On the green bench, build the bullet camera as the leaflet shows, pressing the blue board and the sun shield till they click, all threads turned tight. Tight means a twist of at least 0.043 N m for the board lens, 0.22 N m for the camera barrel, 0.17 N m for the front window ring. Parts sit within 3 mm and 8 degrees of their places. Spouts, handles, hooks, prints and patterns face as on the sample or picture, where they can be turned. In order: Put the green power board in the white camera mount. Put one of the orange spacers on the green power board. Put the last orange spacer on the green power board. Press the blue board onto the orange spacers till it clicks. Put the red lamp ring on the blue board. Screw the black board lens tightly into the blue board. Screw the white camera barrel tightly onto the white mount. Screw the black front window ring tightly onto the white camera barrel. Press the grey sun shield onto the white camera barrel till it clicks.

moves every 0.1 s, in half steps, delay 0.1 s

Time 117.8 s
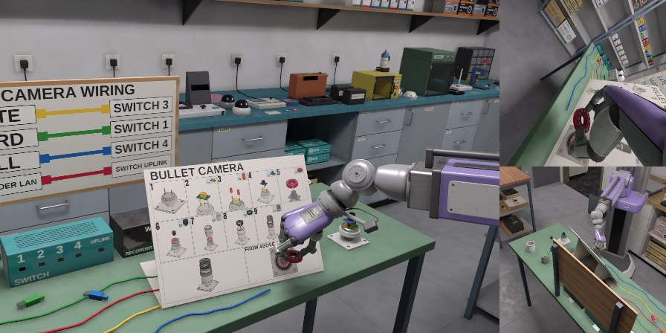C520 R538631466483594529413499451015t517523604i517574605m507533577r492530570l483531562e590579455

R585486591501494498500
R581488593501494498500
R577490597500494497500
R575492601498492499500
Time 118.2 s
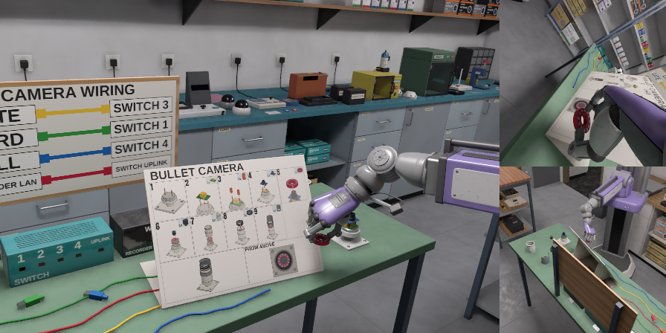C520 R554628482482594529415499447015t517523604i517574605m507533577r492530570l483531562e603577469

R572492604500494500500
R568492605501494498500
R562494609501494498500
R554498609501494498500
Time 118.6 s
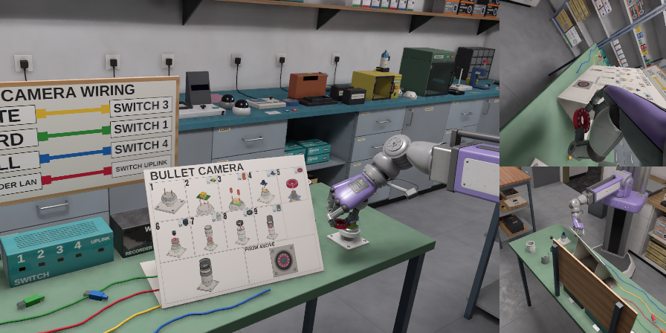C520 R568627501480594527418499443015t517523604i517574605m507533577r492530570l483531562e614576486

R548504604501494498500
R537506586
R523510559501498498500
R513512534
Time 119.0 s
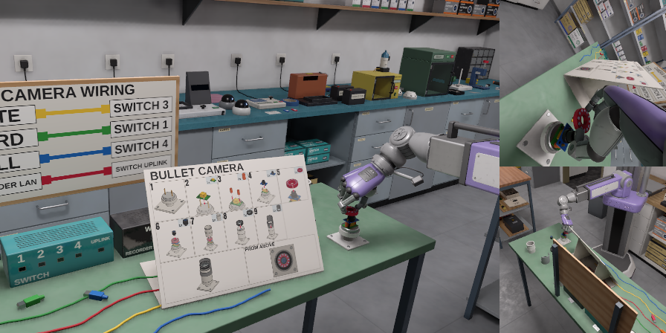C520 R577627519479594527420499440015t517523604i517574605m507533577r492530570l483531562e620577505

hold
R502502504t500502500r499500500
hold
hold
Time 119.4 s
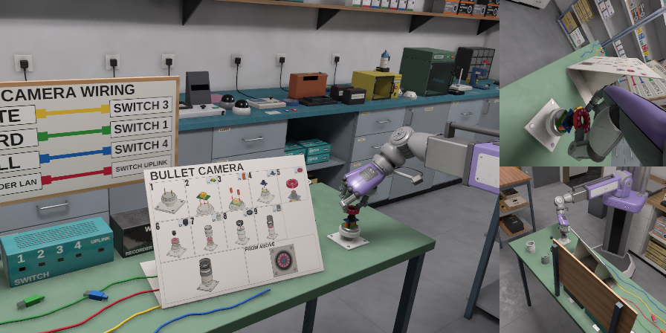C520 R579629525479594527420500440015t517523604i517574605m507533577r492530570l483531562e620578509

hold
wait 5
R500498497
hold
hold
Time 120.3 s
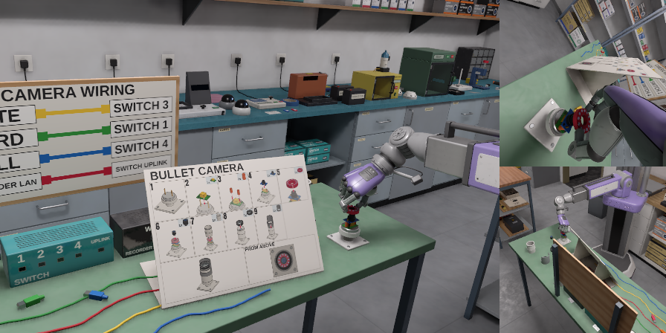C520 R579629525480594527420500440015t517523604i517574605m507533577r491530571l483531563e620578509

hold
R505502497
R508506494
hold
hold
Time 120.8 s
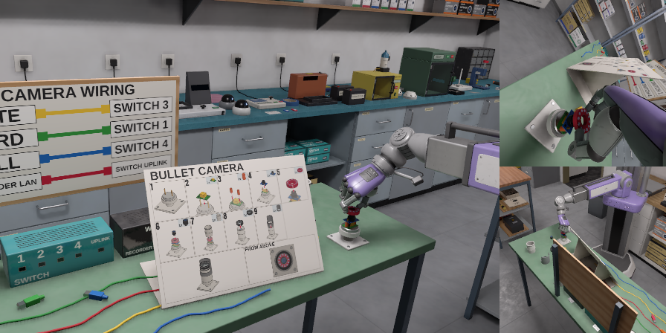C520 R579630524480594527420500440015t517523604i517574605m507533577r491530571l483531563e621578508

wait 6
R503500500
hold
R503502500
hold
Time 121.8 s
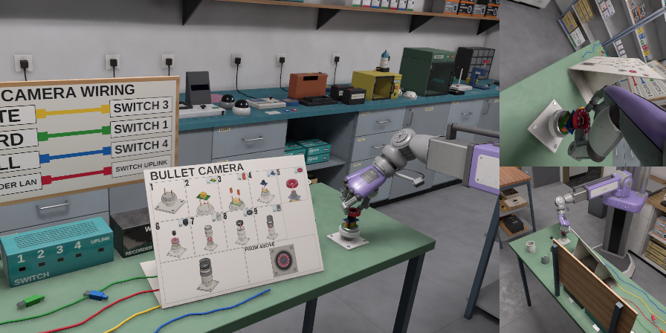C520 R580630524480594527420500440015t517523604i517574605m507533577r491530571l483531563e621579508

R501502498
R501502498
R501504498
R500502500
